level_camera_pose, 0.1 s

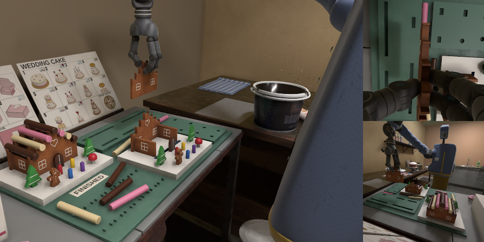R -129 235 1160, 3 100 0, 88 -3 -48, 4, tips 0 -14 176, 15 13 178, -15 13 177. Camera 503, 1 36 93, 100 -4 0
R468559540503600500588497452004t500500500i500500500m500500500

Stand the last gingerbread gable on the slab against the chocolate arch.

R474558528504600499588496452000t500512495i500491496m500491496
